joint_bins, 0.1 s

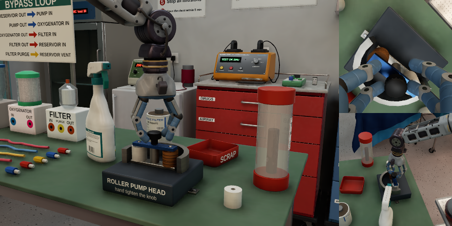R joints 33 7 115 0 59 -165, 642 -233 138, 0 0 -100, -67 74 0, 39, tips 18 -27 146, 18 27 147, -18 24 146, -18 -24 146. Torso joints 416. Base. Camera -42 -624 352, 87 45 -20, 46 -89 0

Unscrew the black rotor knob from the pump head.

127 127 130 127 127 171 78 128 128 128 128 128 128 128 129 128 128 128 128 128 128 128 128
